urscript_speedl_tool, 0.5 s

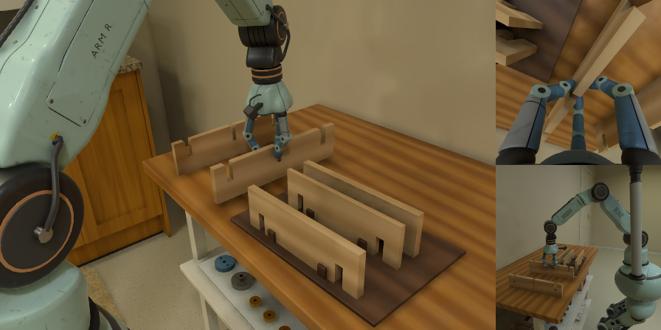R 25 395 819, 3 100 -2, -58 3 81, 22, tips 0 -13 147, 18 12 146, -19 11 146. Base. Camera 1315, -3 46 89, 100 7 0

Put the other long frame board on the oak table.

speedl(in_tool([0.000, 0.003, 0.021, 0.02, 0.00, -0.01]), a=5)
rq_move(243)
set_thumb([0.000, 0.000, 0.000])
set_index([0.000, 0.000, 0.000])
set_middle([0.000, 0.000, 0.000])
set_base([0.000, 0.000, 0.000])
